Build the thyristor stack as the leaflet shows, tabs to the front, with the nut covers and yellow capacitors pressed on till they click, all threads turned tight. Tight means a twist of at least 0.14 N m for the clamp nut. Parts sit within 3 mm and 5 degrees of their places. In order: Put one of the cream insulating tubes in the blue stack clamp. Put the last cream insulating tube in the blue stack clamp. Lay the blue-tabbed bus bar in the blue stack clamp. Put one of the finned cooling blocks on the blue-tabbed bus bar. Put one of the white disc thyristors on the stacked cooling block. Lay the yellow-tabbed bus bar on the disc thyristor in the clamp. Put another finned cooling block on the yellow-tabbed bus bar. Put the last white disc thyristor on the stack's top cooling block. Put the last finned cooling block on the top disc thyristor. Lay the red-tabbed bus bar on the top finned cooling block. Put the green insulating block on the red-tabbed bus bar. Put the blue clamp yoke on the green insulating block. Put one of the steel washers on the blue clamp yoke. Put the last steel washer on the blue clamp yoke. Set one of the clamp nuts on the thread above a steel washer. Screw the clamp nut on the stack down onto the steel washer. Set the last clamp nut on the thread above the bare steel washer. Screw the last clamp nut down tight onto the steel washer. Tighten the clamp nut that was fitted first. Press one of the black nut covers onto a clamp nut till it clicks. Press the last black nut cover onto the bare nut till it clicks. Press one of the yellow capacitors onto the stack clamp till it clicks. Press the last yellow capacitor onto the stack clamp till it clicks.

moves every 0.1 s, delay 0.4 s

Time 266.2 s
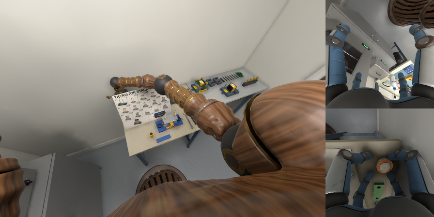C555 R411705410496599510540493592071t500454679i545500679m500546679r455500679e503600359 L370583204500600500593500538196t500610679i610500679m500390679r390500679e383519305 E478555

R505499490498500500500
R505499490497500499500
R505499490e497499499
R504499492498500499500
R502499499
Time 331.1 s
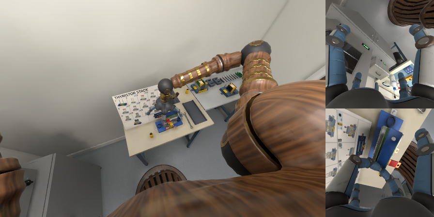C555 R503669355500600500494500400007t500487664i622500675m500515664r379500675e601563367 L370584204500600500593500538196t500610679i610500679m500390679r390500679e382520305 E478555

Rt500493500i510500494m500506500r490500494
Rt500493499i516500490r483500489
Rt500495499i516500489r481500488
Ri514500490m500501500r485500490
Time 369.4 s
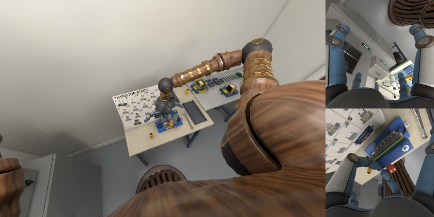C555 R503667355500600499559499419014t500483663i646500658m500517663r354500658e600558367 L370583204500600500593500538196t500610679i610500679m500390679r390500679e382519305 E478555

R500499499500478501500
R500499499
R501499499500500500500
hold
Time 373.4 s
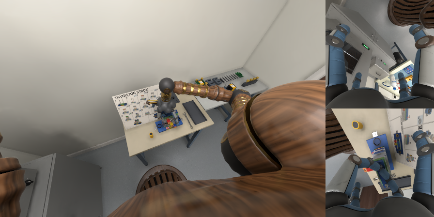C555 R503668355498600500571501570006t500487662i617500676m500513662r384500677e606616348 L370584204500600500593500538196t500610679i610500679m500390679r390500679e382520306 E478555

R501500499500496500500t500502499i499500500m500496498e502487507
R501500499500478500500t500499500i500500499m500501500e503479511
R501500499501459500500t500498500i501500500
R501500499501450500500t500498500i501500500m500503500
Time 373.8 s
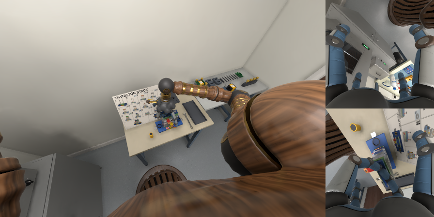C555 R503668355499600500572501569006t500487662i617500676m500513662r384500677e607615348 L370584204500600500593500538196t500610679i610500679m500390679r390500679e382520306 E478555

R501499499500449500500t500498500m500503500e501471513
R500499499500449501500t500498500
R500500499500449501500e501473510
R500499499500449500500i507500497r493500497
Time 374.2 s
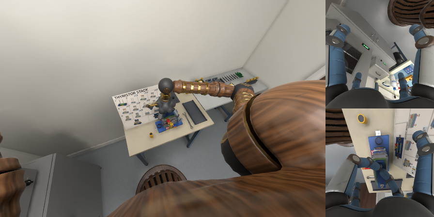C555 R503668355499600500530500596010t500485663i617500676m499515662r384500677e608605353 L370584204500600500593500538196t500610679i610500679m500390679r390500679e382520306 E478555

R501499500501450500500i516500491r483500491
R501499499501451500500i519500489r482500489e497475509
R501499499500451500500i516500489r485500490
R500499499500451500500i514500490r487500490
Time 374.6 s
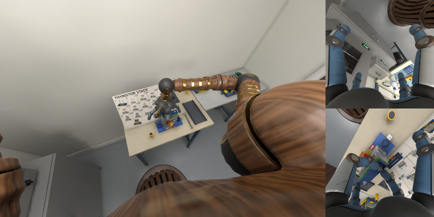C555 R503668355499600500454500589013t500483663i618500676m500517662r382500677e608593358 L370584204500600500593500538196t500610679i610500679m500390679r390500679e382520305 E478555

R500499499500452501500i510500492r489500491e497479506
R500499499500452500500
R500499499501452500500
R500499499501452500500i503500497r498500498e494480506
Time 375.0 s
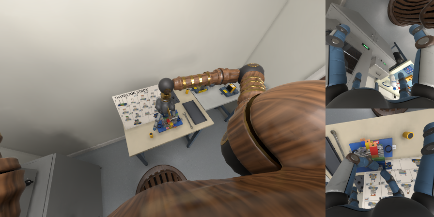C555 R503668355499600500406499534014t500483663i639500663m500517662r362500664e607583361 L370584204500600500593500538196t500610679i610500679m500390679r390500679e382520305 E478555

R501500499500452500500r499500499
R501499499500452500500i505500496e494481505
R501499499501453501500
R500499499501452501500i503500497e493481504
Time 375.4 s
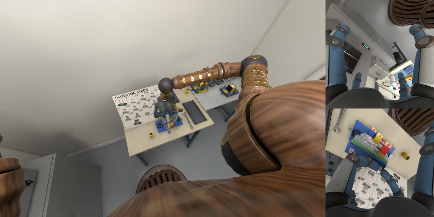C555 R503668355499600500408499462014t500483663i642500661m500517662r355500658e605574364 L370584204500600500593500538196t500610679i610500679m500390679r390500679e382520305 E478555

R500499499501452500500
R500499499501452500500
R500499499500452500500
R501499499500452500500e493483503
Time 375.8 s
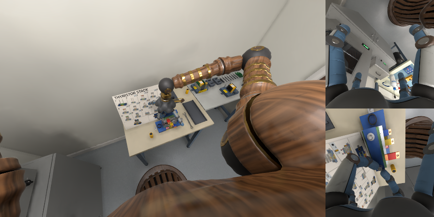C555 R503668355499600500457499410014t500483663i646500657m500517662r355500658e603565365 L370584204500600500593500538196t500610679i610500679m500390679r390500679e382520305 E478555

R501500499501452500500
R501499499501452500500e491483503
R500499499500452500500
R500499499500452500500
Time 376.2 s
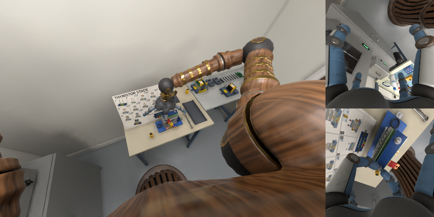C555 R503668355499600500528500404014t500483663i646500657m500517662r355500658e600557367 L370584204500600500593500538196t500610679i610500679m500390679r390500679e382519305 E478555

R500500499500454501500e492487501
R501499499501469501500
R501499499501488500500
R501499499500498500500
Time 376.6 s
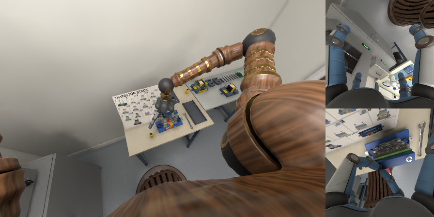C555 R503668355499600500585501448014t500483663i646500657m500517662r355500658e596551368 L370584204500600500593500538196t500610679i610500679m500390679r390500679e382520305 E478555

hold
hold
R500500499500495499500t500501500m500499500
R500500499500493499500t500505500m500496500
